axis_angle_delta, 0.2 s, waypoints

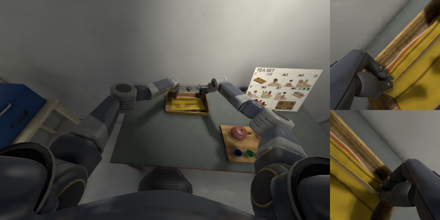R 664 -244 63, -13 -2 -99, 97 18 -14, 0, tips 13 42 125, 23 50 126, 3 48 126, -10 43 56, -22 42 51. L 657 -44 58, -13 3 -99, -97 20 14, 0, tips 17 -43 125, 22 -52 126, 8 -49 126, -10 -43 56, -22 -41 51. Base. Head 3 56. Camera 104 3 705, 56 3 -83, 5 -100 0

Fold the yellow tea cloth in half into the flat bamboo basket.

right position: 0.0 0.0 -0.4; rotation: -0.87 0.50 0.04 0.2; thumb: 0.5 2.5 -1.0; index: -0.3 -1.3 -0.5; middle: 0.2 -1.2 -0.7; ring: -0.1 -0.1 0.0; little: 0.0 0.0 0.0
left position: 0.1 0.1 0.0; rotation: 0.88 -0.12 0.47 0.1; thumb: 0.0 -2.3 -1.0; index: -0.2 1.5 -0.5; middle: -0.3 0.9 -0.6; ring: 0.0 0.0 0.0; little: 0.0 0.0 0.0
base: 0.0 0.0 0.0
head: -0.7 0.0
